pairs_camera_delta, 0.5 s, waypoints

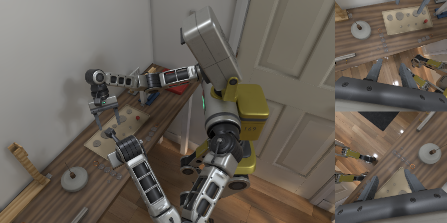R -245 54 1018, 17 90 39, -92 29 -27, 67. L -157 172 872, -23 32 92, 85 -39 35, 45. Base. Camera 995, -1 -68 -73

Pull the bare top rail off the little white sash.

R: position x=+2 y=+0 z=-1 rotation rx=+0.0 ry=-0.1 rz=+0.1 | L: position x=+1 y=-1 z=-1 rotation rx=+0.0 ry=-0.1 rz=+0.1 | base forward=+34 left=+0 turn_left=-0.5
